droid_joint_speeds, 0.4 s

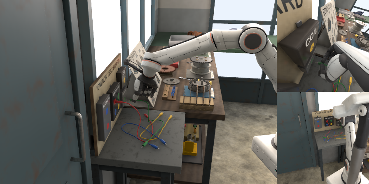R joints 26 33 80 -54 61 99, 679 -407 79, 37 -2 -93, -39 -91 -14, 0, tips 25 51 155, 27 77 157, 9 62 94, -15 59 84, -31 58 76. Torso joints 439. Base. Camera 867 906 724, -14 -90 -41, -99 16 -1

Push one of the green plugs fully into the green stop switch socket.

[0.00, 0.00, 0.00, 0.00, 0.01, 0.00, 1.00, 0.000, 0.000, 0.000, 0.000, 0.000, 0.000, 0.000, 0.000, 0.000, 0.000, 0.000, 0.000, 0.001, -0.003, 0.002, 0.000, 0.000, 0.000, 0.000]
